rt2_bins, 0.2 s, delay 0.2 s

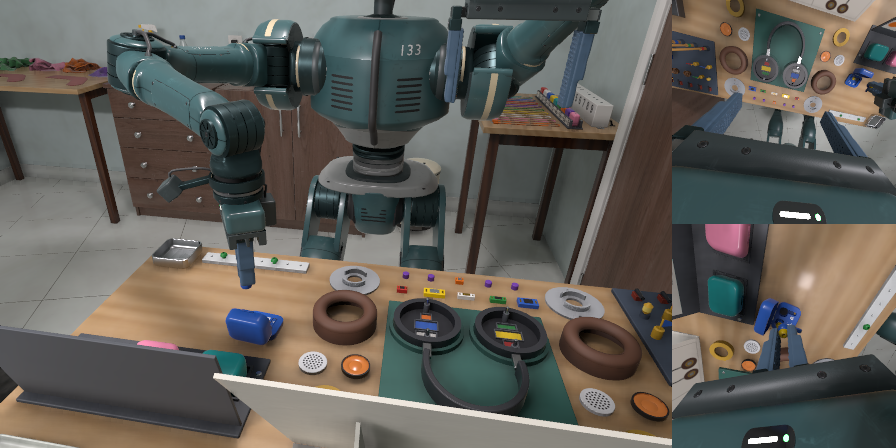R 515 -138 907, 0 -1 -100, -88 -48 1, 12. L 494 175 1168, 0 0 -100, 0 -100 0, 110. Base. Camera 1017 75 1268, -87 -15 -47, -17 99 1

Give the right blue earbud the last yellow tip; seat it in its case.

0 128 128 126 128 128 128 243 128 128 128 128 128 128 0 128 128 128
